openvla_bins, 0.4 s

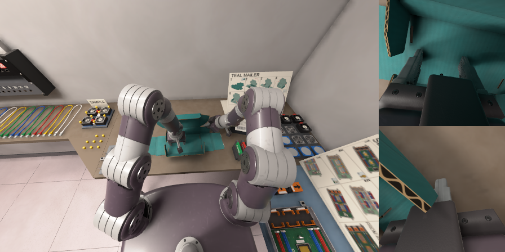R 110 2 818, -47 16 87, 49 -77 41, 0. L -73 104 777, -2 45 89, 99 -8 6, 70. Base. Head -5 52. Camera 1542, 0 -62 -79

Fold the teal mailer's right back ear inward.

108 147 100 128 128 127 0 128 128 128 128 128 128 191 128 128 128 128 128
